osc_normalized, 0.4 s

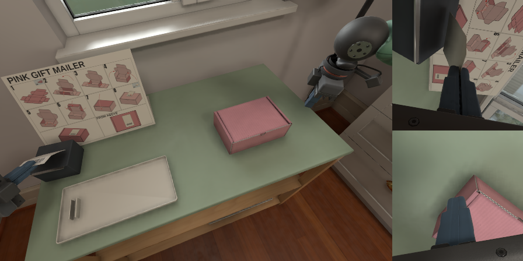R 795 -263 162, 8 1 -100, -82 57 -6, 0. L 804 592 152, 88 -26 -39, 41 1 91, 0. Base. Camera 482 161 579, 59 -9 -80, -23 -97 -6

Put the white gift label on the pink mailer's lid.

[0.003, -0.002, -0.003, 0.000, 0.000, 0.000, 0.99, 0.017, -0.636, 0.092, -0.001, 0.002, 0.030, 0.99, 0.000, 0.000, 0.000]
